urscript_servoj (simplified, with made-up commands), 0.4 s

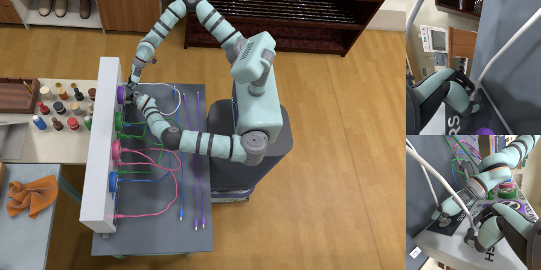R joints 115 67 -125 101 -20 12 69, 580 -178 163, 57 0 -82, 0 100 0, 0, tips 16 30 90, 16 47 92, 6 37 54. L joints 97 13 -102 66 63 -22 8, 580 -149 49, 58 0 -82, 0 100 0, 0, tips 16 -29 93, 16 -47 94, 5 -37 54. Torso joints 229. Base. Camera 413 653 1382, -13 -42 -90, -99 5 12
right: servoj([2.0108, 1.1626, -2.1797, 1.7569, -0.3485, 0.2121, 1.2109])
right: rq_move(255)
right: set_thumb([0.016, 0.030, 0.090])
right: set_index([0.016, 0.047, 0.092])
right: set_middle([0.006, 0.037, 0.054])
left: servoj([1.6847, 0.2317, -1.7865, 1.1436, 1.0920, -0.3781, 0.1471])
left: rq_move(254)
left: set_thumb([0.016, -0.029, 0.093])
left: set_index([0.016, -0.047, 0.094])
left: set_middle([0.005, -0.037, 0.054])
set_torso([0.229])
set_base([0.000, 0.000, 0.0000])

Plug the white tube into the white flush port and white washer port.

right: servoj([2.0497, 1.1813, -2.2087, 1.7979, -0.3474, 0.1978, 1.2275])
right: rq_move(208)
right: set_thumb([0.014, 0.021, 0.092])
right: set_index([0.014, 0.058, 0.092])
right: set_middle([0.006, 0.036, 0.062])
left: servoj([1.6804, 0.2576, -1.7572, 1.1963, 1.0456, -0.4231, 0.1956])
left: rq_move(83)
left: set_thumb([0.014, 0.005, 0.105])
left: set_index([0.013, -0.086, 0.105])
left: set_middle([0.005, -0.037, 0.061])
